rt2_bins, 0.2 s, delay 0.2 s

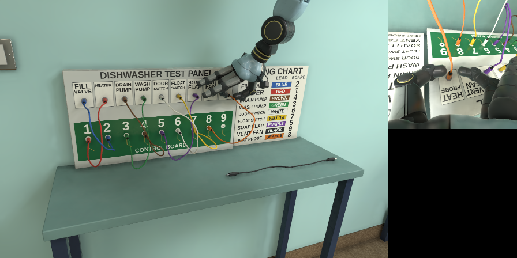R 754 -107 230, 54 10 -84, 20 95 24, 23, tips 0 -24 158, 30 125 157, 0 22 160, -30 123 158. Camera 118 626 450, 70 -62 -34, -66 -75 3

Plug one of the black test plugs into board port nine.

0 115 118 136 128 128 128 218 128 128 128 128 128 128 128 128 128 128 128 128
